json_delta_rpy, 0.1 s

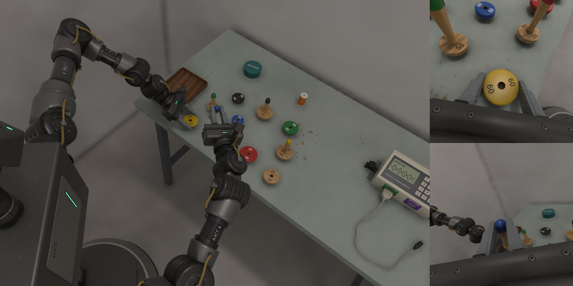R 531 347 306, -7 100 -4, 98 6 -16, 18. L 460 522 20, 65 -28 -71, -39 -92 0, 58. Camera 419 -296 1120, 10 54 -84, 99 -10 5

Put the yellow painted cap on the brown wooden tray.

{"right": {"position": {"x": 0.7, "y": -0.2, "z": -0.6}, "grip": 0.00}, "left": {"position": {"x": 0.2, "y": -0.4, "z": 5.5}, "rotation": {"roll": 0.1, "pitch": 0.0, "yaw": -0.3}, "grip": 0.44}}
